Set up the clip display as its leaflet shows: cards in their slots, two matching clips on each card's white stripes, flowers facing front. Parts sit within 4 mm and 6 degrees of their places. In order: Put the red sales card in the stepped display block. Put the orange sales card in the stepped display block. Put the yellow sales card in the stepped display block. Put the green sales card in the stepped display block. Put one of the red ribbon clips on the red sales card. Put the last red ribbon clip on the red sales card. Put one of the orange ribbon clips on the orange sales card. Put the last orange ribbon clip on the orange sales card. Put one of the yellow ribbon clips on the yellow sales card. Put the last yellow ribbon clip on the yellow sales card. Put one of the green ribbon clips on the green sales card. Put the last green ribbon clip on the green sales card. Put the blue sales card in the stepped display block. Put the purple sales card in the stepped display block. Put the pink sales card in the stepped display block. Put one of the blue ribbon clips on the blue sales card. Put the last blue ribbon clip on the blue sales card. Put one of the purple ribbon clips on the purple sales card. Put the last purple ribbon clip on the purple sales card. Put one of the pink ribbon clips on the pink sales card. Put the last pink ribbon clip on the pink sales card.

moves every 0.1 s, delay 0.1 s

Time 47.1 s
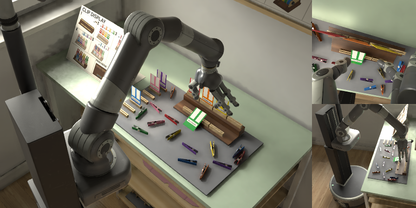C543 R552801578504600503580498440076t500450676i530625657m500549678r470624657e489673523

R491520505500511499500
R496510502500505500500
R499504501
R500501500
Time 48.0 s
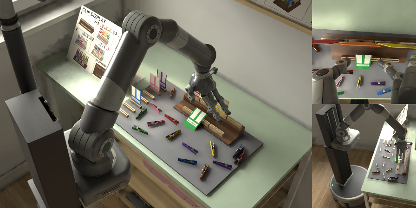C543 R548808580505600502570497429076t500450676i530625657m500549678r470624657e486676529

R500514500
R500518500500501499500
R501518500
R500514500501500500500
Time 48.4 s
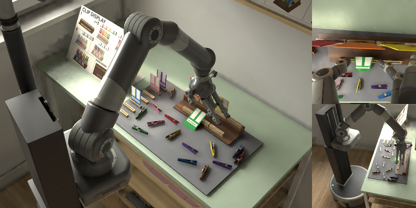C543 R548814580506600501569497428076t500450676i530625657m500549678r470624657e488679531

R500509499
R501505499
R500502500
hold
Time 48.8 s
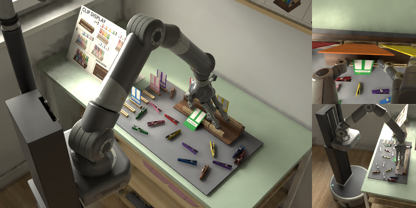C543 R548819580506600502569498428076t500450676i530625657m500549678r470624657e490681532

R500500500
hold
Rt500504500m500496500
Rt500512500m500488500
Rt500512500m500488500
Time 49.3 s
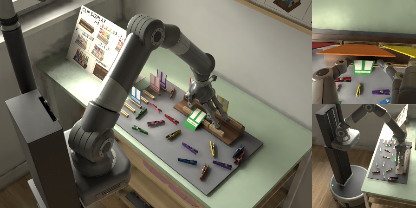C543 R548819580506600502569498428072t500451676i530625657m500547678r470624657e490681532

Rt500502500m500497500
Rt500504499i500498502m500494499r500496503
Rt500506498i500493506m500488497r500493506
Rt500508498i500491508r500492506
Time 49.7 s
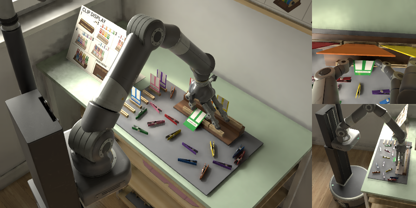C543 R548819580506600502569498428061t500457676i530624658m500541678r470622659e490681532

Rt500509499i500491507m500487498r500492506
Rt500509499i500491506r500492506
Ri500493505r500492505
R500499500r500492505
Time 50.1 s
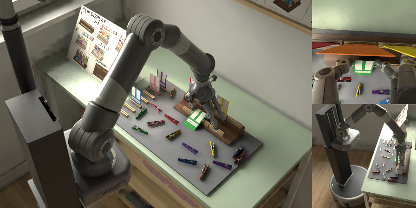C543 R548819580506600502569498428059t500458676i530608670m500540678r470613666e490681532

R500495500i500501499r500492505
R500491500r500492504
R500489500r500492504
R500490500r500493504
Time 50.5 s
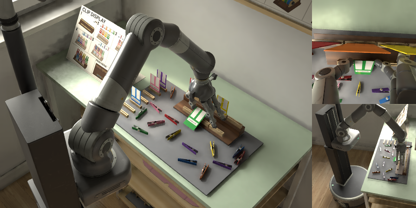C543 R548816580506600502569498428059t500458676i530603673m500540678r470602672e489680532

R500494499
R500497499r500495503
hold
hold
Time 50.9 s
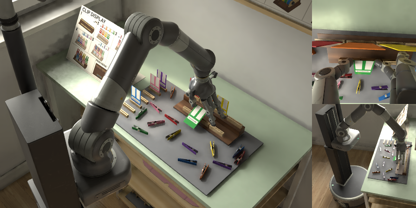C543 R548814580506600502569498428059t500458676i530603674m500540678r470596676e488679531

hold
R500495496501500499500
R500489490504501497500
R499481478509502493500
R500476469513502490500
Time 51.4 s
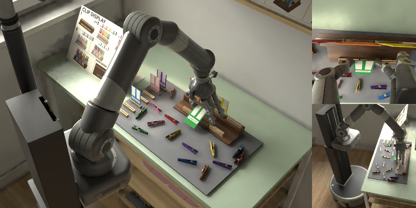C543 R548812578508600505569498428059t500458676i530603674m500540678r470595676e487676528

R502475467514502489500
R504477469515503490500
R504483477513502492500
R505488485508501494500
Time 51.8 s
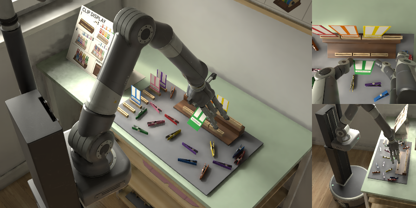C543 R549801565524594525566503425059t500458676i530603674m500540678r470595676e482662508

R505492491506501496500
R505493494505501497500
R506492492505501497500
R505492492506501497500
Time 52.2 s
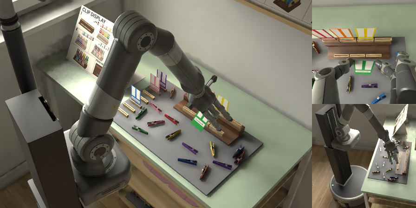C543 R552797560531589534566505425059t500458676i530603674m500540678r470595676e483658497

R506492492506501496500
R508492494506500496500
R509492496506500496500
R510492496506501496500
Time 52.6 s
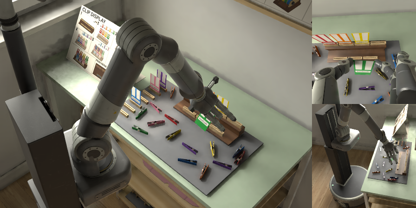C543 R555793557537584541565508425059t500458676i530603674m500540678r470595676e487657485

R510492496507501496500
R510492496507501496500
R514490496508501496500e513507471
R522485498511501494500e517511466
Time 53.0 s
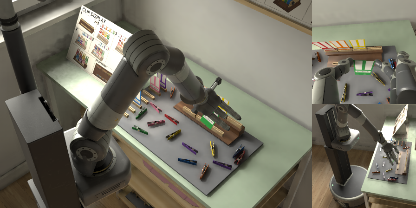C543 R559789555543577547564511424059t500458676i530603674m500540678r470595676e492659473

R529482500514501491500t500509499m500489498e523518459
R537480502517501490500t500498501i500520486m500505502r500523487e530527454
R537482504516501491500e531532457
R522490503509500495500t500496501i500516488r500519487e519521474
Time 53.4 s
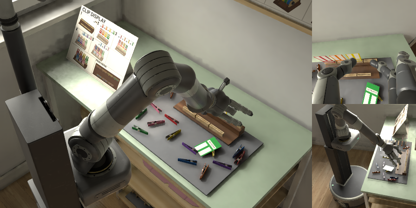C543 R572781555552561560565517426039t500466675i530606672m500528676r470600674e500666457

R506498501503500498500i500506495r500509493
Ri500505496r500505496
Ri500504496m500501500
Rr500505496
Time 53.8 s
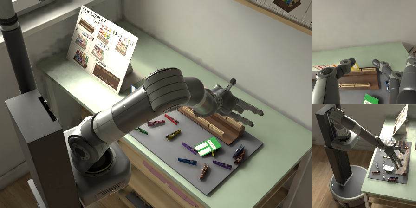C543 R577778556555554564566520427048t500463676i530621660m500535678r470619662e505671451

Rt500497501i500503497m500503501
Rt500486504i500505496m500516503r500503497
R500499500t500462505m500532504r500503497
Rt500455501i500503497m500547499r500504497
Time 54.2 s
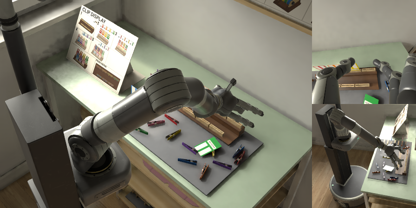C543 R577778556555553564565520427057t500459677i530622659m500540680r470622660e505671451

Rt500461496m500535497r500505496
Rt500477495r500503497
Rm500510498
Rt500494498
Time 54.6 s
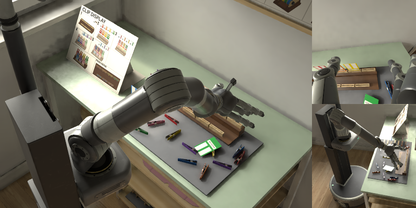C543 R577778556555553564565520427146t500415678i530625656m500584680r470625657e505671451

Rt500496499m500504499r500503497
R499501499498499499500t500505499m500491500r500503498
R497503498494496497500t500510499m500488499
R494506496488492494500t500510499m500490499
